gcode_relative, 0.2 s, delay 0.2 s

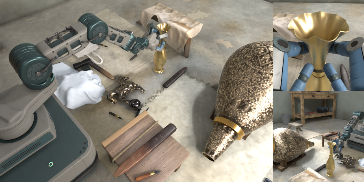R 938 67 282, 94 7 -33, -18 -72 -67, 43, tips 0 -34 157, 35 0 157, 0 27 155, -28 0 155. Camera 143 -580 1008, 43 47 -77, 74 -68 0

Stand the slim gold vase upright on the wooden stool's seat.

G91 G1 X0.4 Y-0.3 Z0.1 A0.0 B0.0 C0.0 S44.0
M100 (thumb) 0.0 -2.6 0.8
M100 (index) 2.5 0.0 0.8
M100 (middle) 0.0 4.3 0.9
M100 (ring) -3.5 0.0 0.9
